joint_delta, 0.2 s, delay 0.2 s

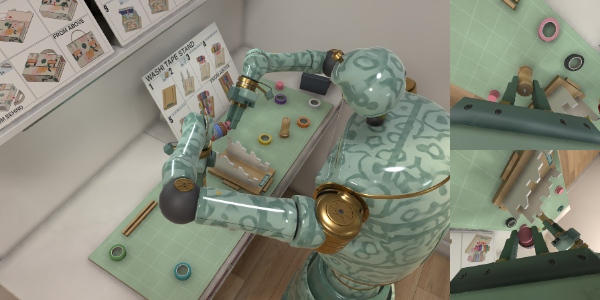R joints 80 41 -65 100 -100 78 -21, 522 -65 155, 0 70 -71, -77 46 45, 28. L joints 113 33 -109 103 -110 91 -119, 499 141 103, -1 0 -100, 35 -94 -1, 28. Torso joints 251. Base. Camera 36 753 1048, 36 -58 -73, -85 -53 0

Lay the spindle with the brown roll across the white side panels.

R489532488549508470175472 L500500500500500500500472 B500500500
